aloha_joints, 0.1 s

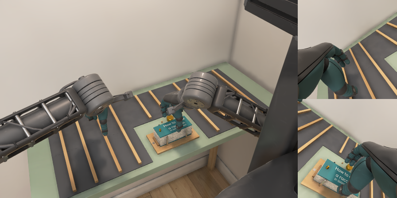R joints 39 18 -48 114 15 -97 46, 514 -25 900, 3 1 -100, 99 12 3, 62, tips 15 8 125, 24 85 126, 7 85 126, -10 40 66. L joints 90 56 -93 121 51 -76 77, 536 198 947, 2 1 -100, -99 -12 -3, 61, tips 15 -9 124, 24 -85 125, 6 -85 125, -10 -40 66. Torso joints 365. Base. Camera -22 193 1469, 75 -20 -63, -31 -95 -6
[1.566, 0.986, -1.620, 2.104, 0.891, -1.335, 1.336, 0.63, 0.015, -0.009, 0.124, 0.024, -0.085, 0.125, 0.006, -0.085, 0.125, -0.010, -0.040, 0.066, 0.673, 0.307, -0.833, 1.993, 0.261, -1.694, 0.811, 0.65, 0.015, 0.008, 0.125, 0.024, 0.085, 0.126, 0.007, 0.085, 0.126, -0.010, 0.040, 0.066, 0.365, 0.000, 0.000, 0.000]

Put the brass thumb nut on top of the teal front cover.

[1.566, 0.986, -1.620, 2.105, 0.891, -1.335, 1.337, 0.63, 0.015, -0.009, 0.124, 0.024, -0.084, 0.125, 0.006, -0.085, 0.125, -0.010, -0.040, 0.067, 0.691, 0.297, -0.831, 1.991, 0.269, -1.725, 0.804, 0.65, 0.015, 0.008, 0.125, 0.024, 0.086, 0.126, 0.007, 0.086, 0.126, -0.010, 0.040, 0.066, 0.365, 0.000, 0.000, 0.000]
